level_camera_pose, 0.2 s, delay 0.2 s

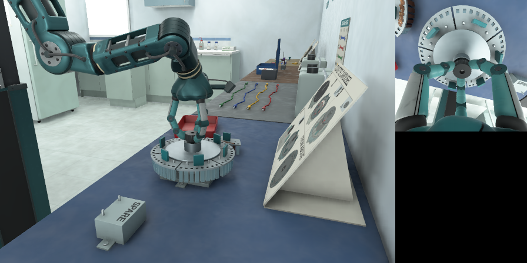R -14 243 688, -1 100 0, -50 0 -86, 30, tips 0 -22 150, 22 13 151, -19 11 152. Camera 350, 0 33 95, 100 0 0
R496561422499600500450500414030t500500500i500500500m500500500

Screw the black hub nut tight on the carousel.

R497561422500600500401500484021t500499500i501500500m499500500
